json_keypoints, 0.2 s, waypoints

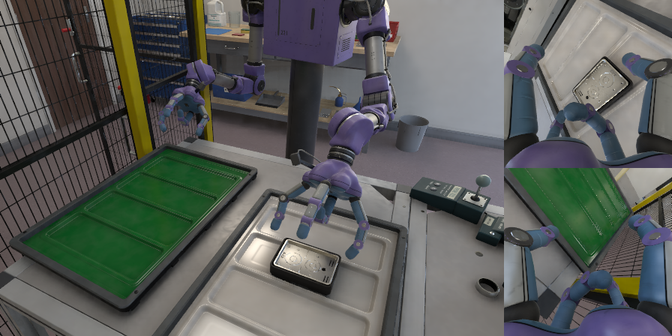R 624 -178 938, 77 33 -55, 39 -92 0, 117, tips 0 -82 179, 105 0 179, 0 54 179, 26 0 113. L 821 497 944, 72 11 -68, 14 -99 -1, 156, tips 0 93 179, 110 0 179, 0 -83 179, 26 0 113. Camera 1327 718 1464, -67 -52 -53, -61 79 0
{"right": {"points": [531.4, -217.7, 1004.1, 596.7, -115.3, 938.3, 650.8, -241.0, 938.6], "thumb": [0.0, -82.2, 179.0], "index": [104.8, 0.0, 179.2], "middle": [-0.2, 54.3, 179.1], "ring": [25.9, 0.0, 113.4]}, "left": {"points": [734.8, 484.3, 1026.3, 833.3, 410.1, 943.2, 809.5, 584.1, 945.2], "thumb": [0.0, 92.7, 179.1], "index": [109.8, 0.0, 178.8], "middle": [-0.3, -82.6, 178.8], "ring": [25.9, 0.0, 113.4]}}

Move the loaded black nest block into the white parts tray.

{"right": {"points": [531.3, -217.5, 1004.1, 596.8, -115.3, 938.0, 650.6, -241.3, 938.6], "thumb": [0.0, -82.5, 178.9], "index": [105.3, 0.0, 179.1], "middle": [0.0, 55.0, 179.9], "ring": [26.0, 0.0, 113.2]}, "left": {"points": [706.3, 480.0, 1044.8, 813.5, 406.1, 972.7, 790.2, 580.8, 974.5], "thumb": [0.0, 93.6, 178.9], "index": [109.9, 0.0, 178.8], "middle": [-0.3, -83.0, 179.0], "ring": [25.8, 0.0, 113.3]}}
